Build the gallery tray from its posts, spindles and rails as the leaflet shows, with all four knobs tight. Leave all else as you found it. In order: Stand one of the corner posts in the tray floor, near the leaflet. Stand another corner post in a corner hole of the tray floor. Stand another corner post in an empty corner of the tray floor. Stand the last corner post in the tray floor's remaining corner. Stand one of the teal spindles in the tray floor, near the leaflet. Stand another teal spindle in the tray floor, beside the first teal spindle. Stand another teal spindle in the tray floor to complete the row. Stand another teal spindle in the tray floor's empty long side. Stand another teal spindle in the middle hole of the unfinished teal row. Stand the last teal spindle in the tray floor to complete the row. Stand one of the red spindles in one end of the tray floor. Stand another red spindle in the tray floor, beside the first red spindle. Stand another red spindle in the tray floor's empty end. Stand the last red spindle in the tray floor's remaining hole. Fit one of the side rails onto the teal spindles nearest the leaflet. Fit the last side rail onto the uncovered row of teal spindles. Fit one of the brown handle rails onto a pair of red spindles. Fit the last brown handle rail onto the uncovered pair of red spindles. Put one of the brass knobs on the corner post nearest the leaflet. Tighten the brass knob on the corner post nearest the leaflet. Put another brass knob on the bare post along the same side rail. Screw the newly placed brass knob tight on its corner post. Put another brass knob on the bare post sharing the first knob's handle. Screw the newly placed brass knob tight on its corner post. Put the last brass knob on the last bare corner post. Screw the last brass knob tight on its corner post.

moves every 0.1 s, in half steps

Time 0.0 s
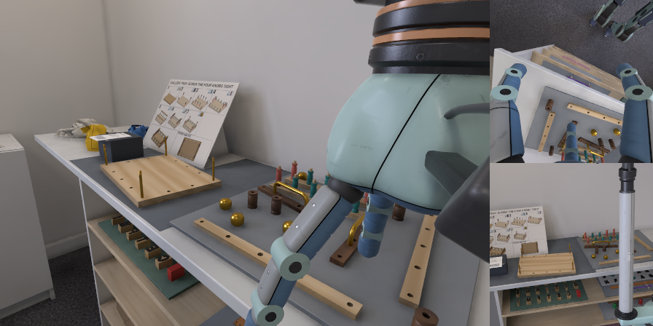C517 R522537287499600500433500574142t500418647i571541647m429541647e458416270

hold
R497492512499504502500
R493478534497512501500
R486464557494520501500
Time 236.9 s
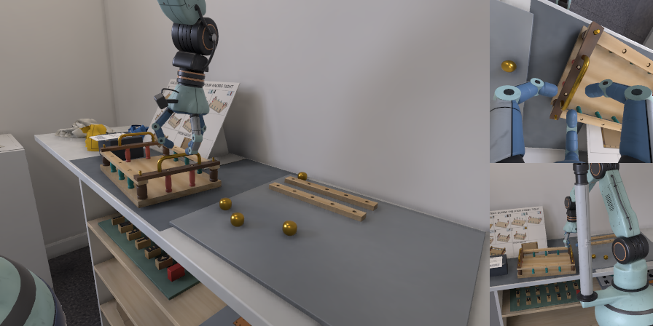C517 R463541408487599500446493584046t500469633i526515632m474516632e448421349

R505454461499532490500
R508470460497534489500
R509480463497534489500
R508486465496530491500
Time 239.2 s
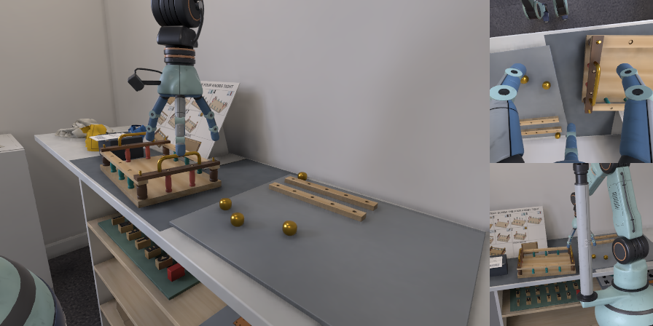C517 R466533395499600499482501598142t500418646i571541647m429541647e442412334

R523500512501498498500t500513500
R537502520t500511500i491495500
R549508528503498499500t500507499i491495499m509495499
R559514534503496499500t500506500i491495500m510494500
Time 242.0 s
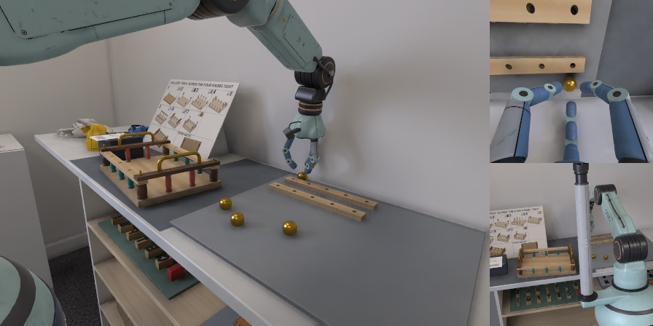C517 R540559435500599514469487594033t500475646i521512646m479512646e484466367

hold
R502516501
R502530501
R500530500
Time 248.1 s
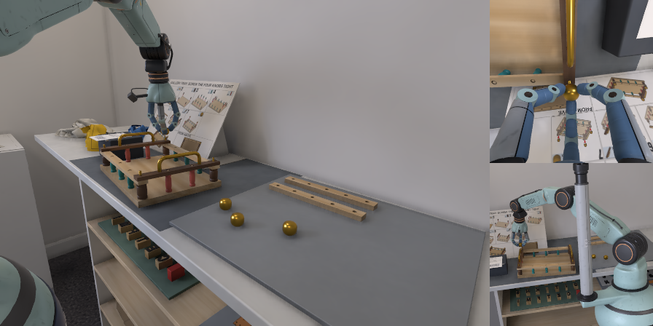C517 R432545479503599513482488598021t500481646i517509646m484509646e430457387

R500514500
R500512500
R501512498
R501510498
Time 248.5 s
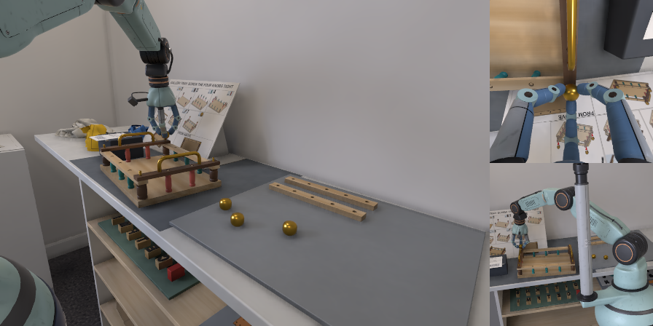C517 R432547479503599513482488598021t500481646i517509646m484509646e430458387

R500506500
hold
hold
Rt500505498i494497498m506496497
R500496500500492500500t500499500i499500500m501500500
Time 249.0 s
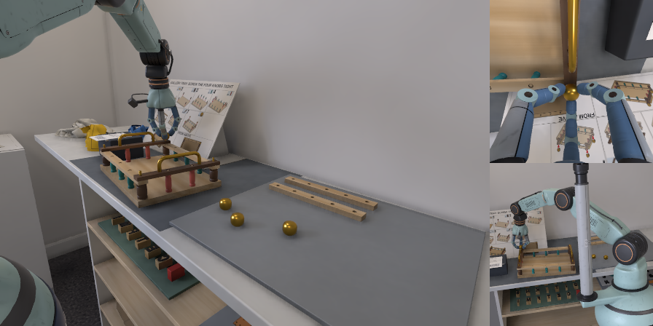C517 R432548479503599513482488598021t500481646i517509646m485509646e430458387

R502490501497456501500t500498500i502501500m498501500
R502486501496418500500t500498500m498501500
R502492501496402500500
R502498501495398497500t500499500m497502500
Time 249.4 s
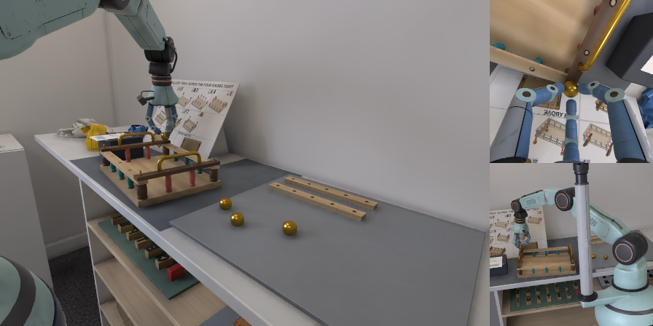C517 R432546479498599511444490582025t500479646i518510646m483510646e432460388

R499500502496398495500t500499500i501501500
R499500502496396495500i501501501
R499500502498398496500
R500502500498398496500
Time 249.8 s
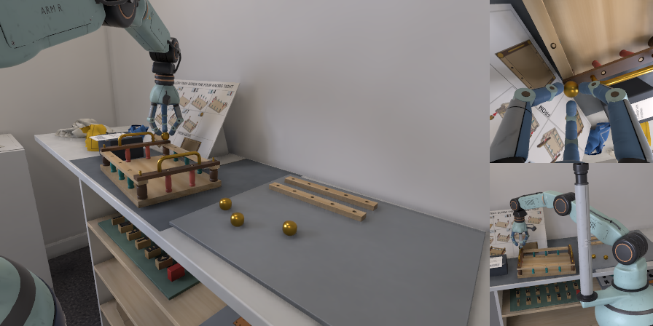C517 R432546479494600504401493510029t500478646i520511646m481511646e432467391

R500500500499396494500i500501500
R499500502499396494500
R497506501500398493500
R500510500501398494500
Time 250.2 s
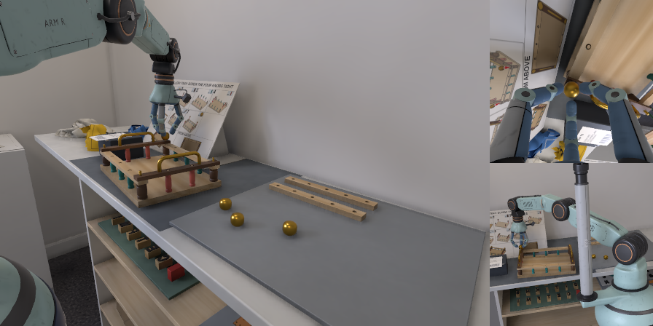C517 R432547479497600499422497437029t500478646i520512647m480511646e430473393

R500510500503396495500
R500508500503404495500
R500504500502442497500
R500502500500480500500
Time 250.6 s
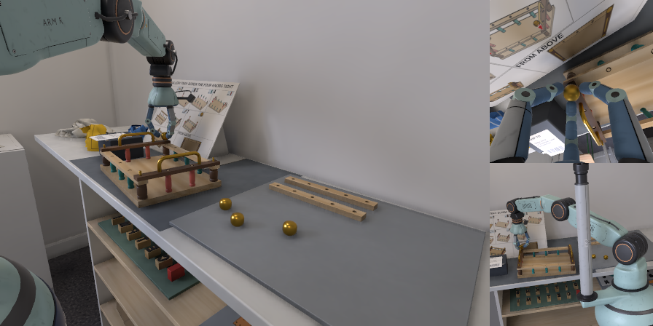C517 R432548479500600499475499403029t500478646i520512647m480511646e429473393

hold
hold
Rt500505500i496497500m504498500
hold
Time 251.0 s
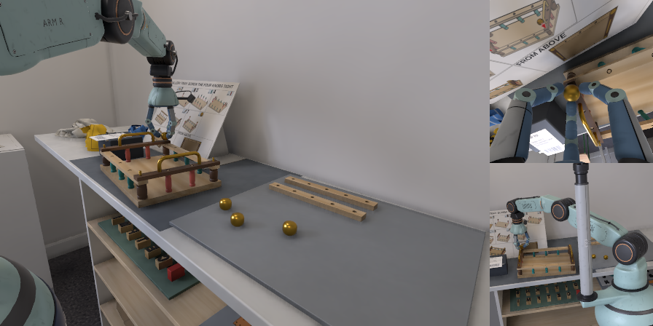C517 R432549479500600499477499403026t500480647i518511647m482511646e430473393

Rt500505500i496497500
Rt500501499i498499499m501499499
Rt500504498i494497497m505497498
Rt500507497i490494495m509495496
R500500500500508500500t500509496i489493494m511494495
R500500500500546500500
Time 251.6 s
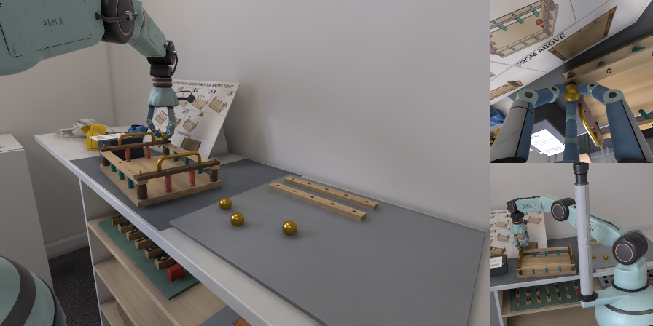C517 R432549479500600499475499403022t500481646i517510646m483510646e430473393

R500500500500588500500
R500500500500608500500i489495495
R500500500500610500500
R500500500500612500500
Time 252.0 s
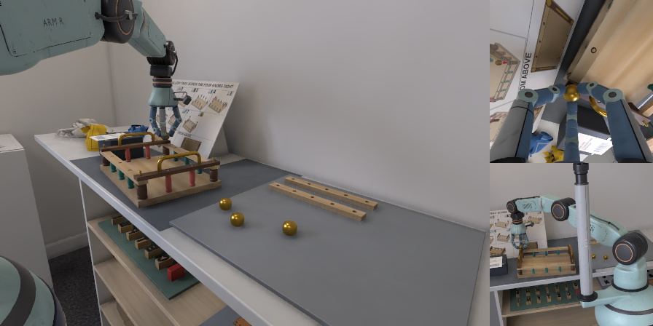C517 R432549479500600499416500446022t500482646i517509646m484510646e430473393

R500500500502610501500m508493496
R500500500501610503500
R500500500499610502500
R499500502499612502500
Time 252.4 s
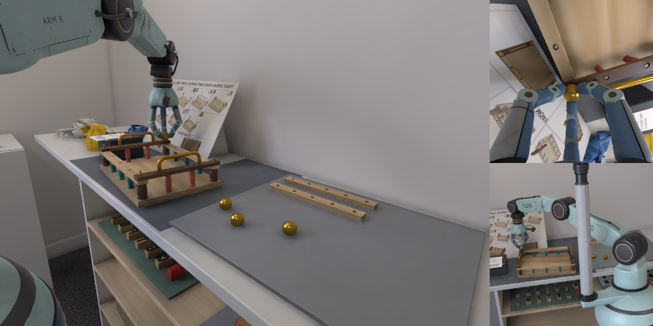C517 R432549479499600500401499515022t500481646i517509646m484510646e430472393

R499500502500612500500
R500500500500612500500
R500500500502610501500i488497495
R499500502502610501500
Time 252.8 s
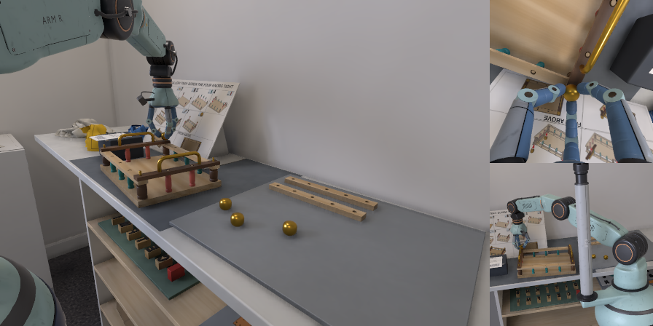C517 R432549479500600501455499589022t500481646i517509646m484510646e430471392

R499500502499610502500
R499500502499610502500
R499500502502612501500
R500500500502612501500
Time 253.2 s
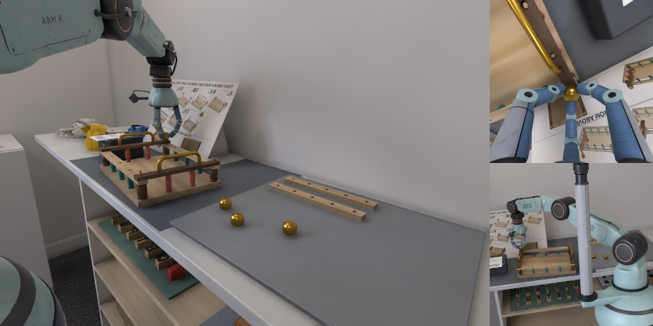C517 R432549479500600500536499593022t500481646i516509646m484509646e430471392

R499500502502610501500
R499500502499610502500
R499500502499610502500m509493495
R502500501500610500500
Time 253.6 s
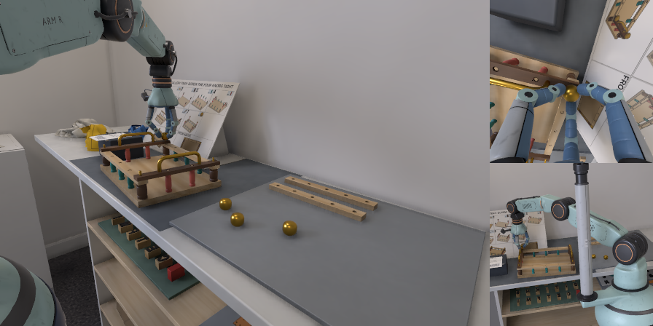C517 R432549479500600500589500546022t500481646i516510646m483509646e429472393

R500500500502612501500
R500500500502612501500i491495496
R499500502500610500500
R499500502500610500500
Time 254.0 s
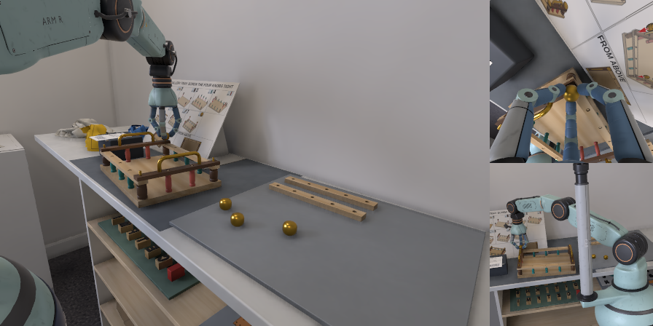C517 R432549479501600500593499464022t500481646i516510646m483509646e429472393

R500500500500610500500
R500500500501610503500
R499500502501604503500
R500500500500564500500
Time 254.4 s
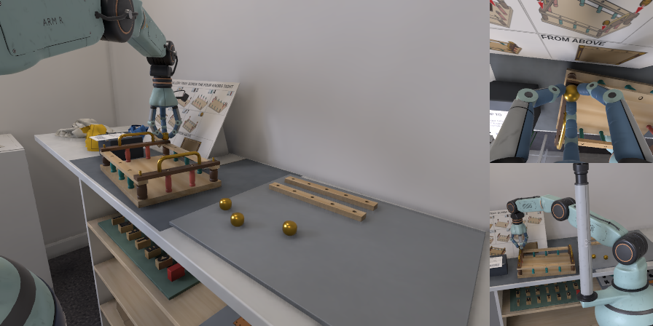C517 R432549479500600500528500404022t500482646i516510646m484509646e430473393

R500500500500522500500
R499500502500504500500
hold
hold
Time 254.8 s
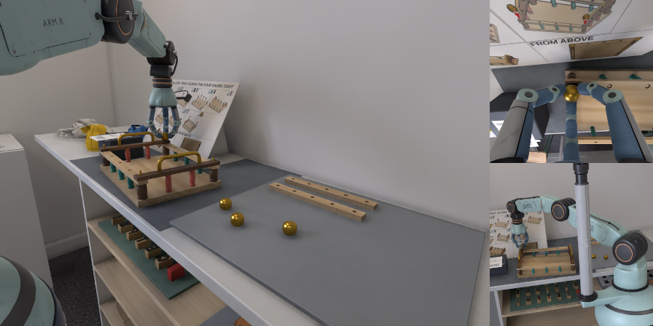C517 R432549479500600499518499402022t500482646i516510646m484509646e430473393

R500496500t500506498i492496496m507495496
R500494500500492500500t500502499i497498499m502498499
R500488500500454500500t500499500i501501500m499501500
R500484500501412498500t500497500i503501500m498501500
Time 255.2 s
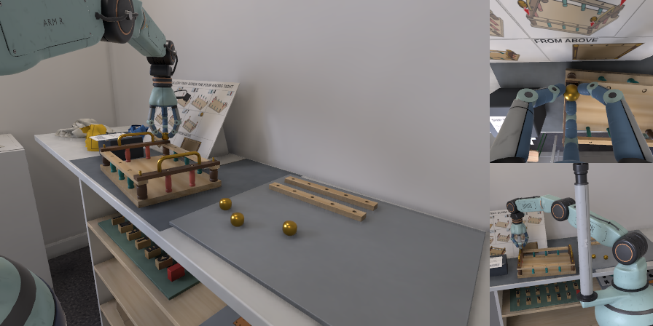C517 R432548479500600499533499406024t500481646i517511647m482509646e430472393

R500490500501394498500
R500498500500390500500m498501500
R500500500498390499500t500499500
R500500500500390500500t500499500m499501500
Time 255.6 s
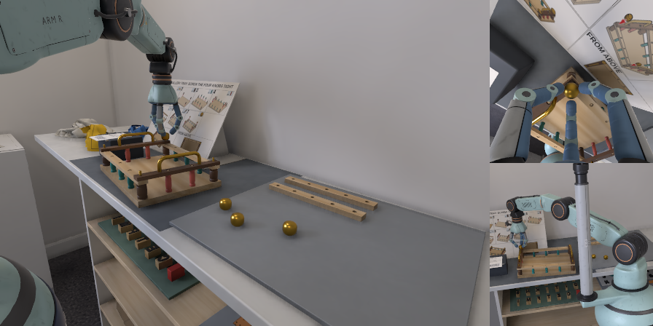C517 R432546479501600500591499459028t500478646i519511647m481511646e429472393

R500502500500388500500
R500500500501388498500
R500500500501390498500
R500500500500390500500
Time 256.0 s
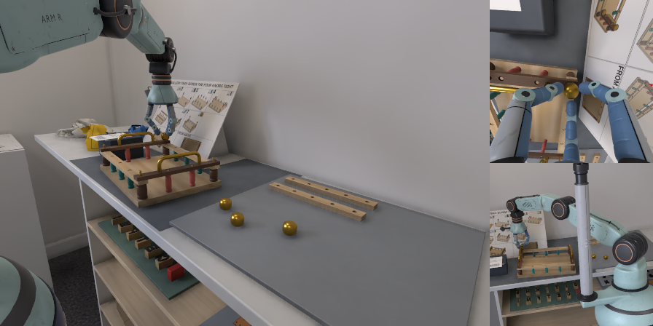C517 R432547479501600501591499541029t500478646i519511647m480511646e429471392

R500500500498388499500
R500500500498388499500
R500500500500390500500
R501500498500390500500
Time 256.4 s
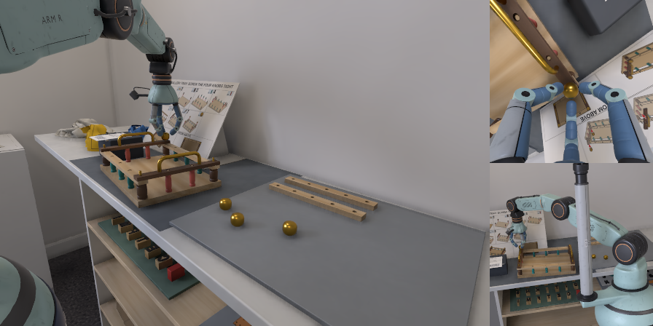C517 R432547479500600500530500595029t500478646i519511647m480511646e430471392

R501500498501390498500
R502500501501390498500
R500500500500390500500
R500500500498388499500
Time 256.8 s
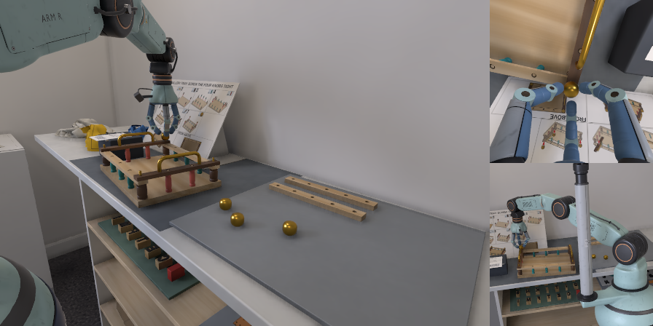C517 R432547479500600501459499591029t500478646i519511647m480511646e430470392

R500500500499390497500
R500500500501390498500
R500500500500390500500
R500500500500388500500
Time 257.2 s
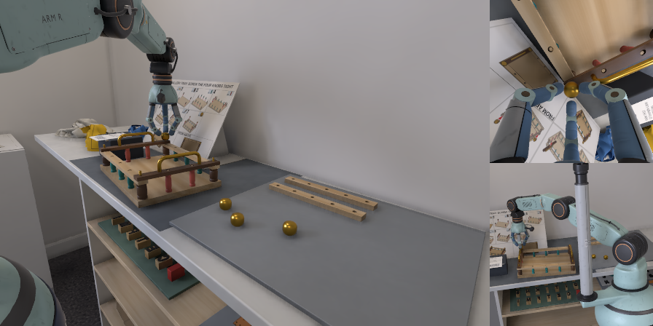C517 R432546479499600500402499520029t500478646i519511647m480511646e430471392

R500500500501390498500
R500500500501390498500
R500504500499390497500
R500508500498390499500
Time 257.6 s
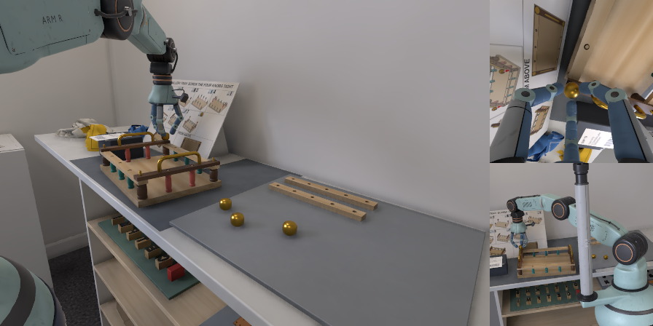C517 R432547479500600500419500441029t500478646i519511647m480511646e430472393

R499510502500390500500
R500510500500396500500
R500506500501434498500
hold
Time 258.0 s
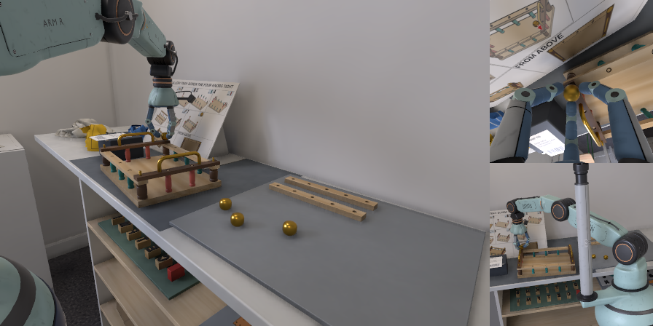C517 R432549479500600499476499403029t500478646i519511647m480511646e430473393

R500500500500498500500
hold
hold
Rt500505500i496498500m504498500
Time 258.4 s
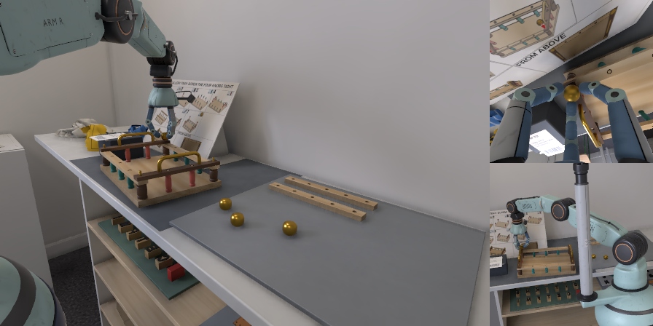C517 R432549479500600499477499403029t500478646i519511647m480511646e430473393

hold
Ri496498500
Rt500501499i498499499m501499499
Rt500504498i494497497m505497497
Rt500507497i490494495m509495496
R500500500500508500500t500509496i488493494m511494495
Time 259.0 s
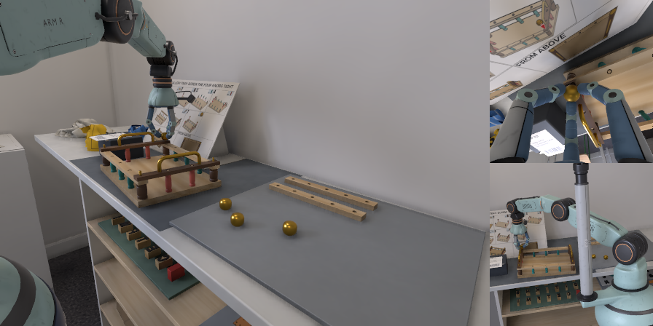C517 R432549479500600499476499403023t500481646i517510647m483510646e430473393

R500500500500546500500
R500500500500588500500
R500500500500606500500t500507497
R500500500501610503500i488495494m509493495
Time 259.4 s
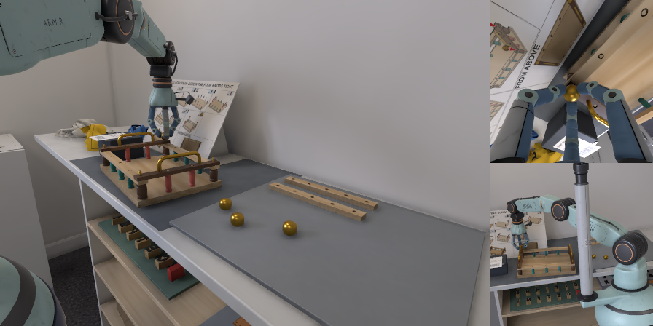C517 R432549479500600499429500429022t500482646i517509646m484510646e430473393

R500500500501610503500
R500500500500610500500
R500500500500610500500
R500500500499610502500
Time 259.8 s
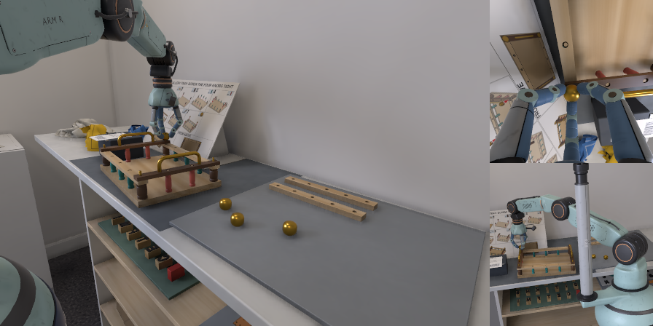C517 R432549479500600500400500505022t500482646i517509646m484510646e430472393

R499500502499610502500
R499500502500610500500
R500500500502610501500
R500500500502612501500i488497495m508493496
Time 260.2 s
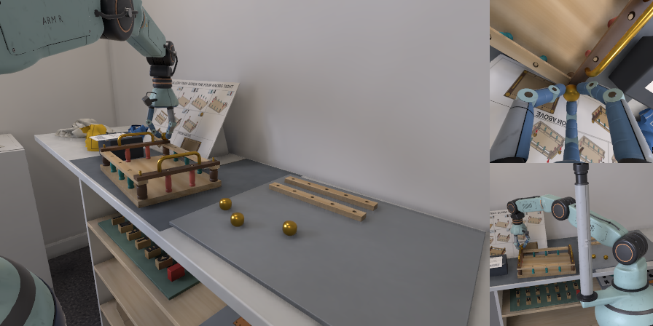C517 R432549479500600500437500577022t500481646i517508646m484510646e430471392

R501500503499612502500
R501500503499612502500
R501500503502610501500
R500500500502610501500
